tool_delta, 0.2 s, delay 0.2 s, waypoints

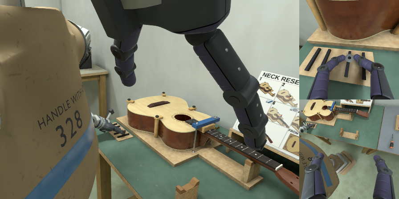R 33 76 205, 27 83 49, 75 13 -65, 126, tips 0 -74 146, 0 74 147. L -132 590 1082, 59 56 58, 70 0 -71, 20, tips 0 20 146, 0 -17 147. Base. Camera 612, 1 35 94, 100 -4 0

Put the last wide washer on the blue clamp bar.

R499500500500500500500 L529500480500500500497t500498499i500502499 B500500500
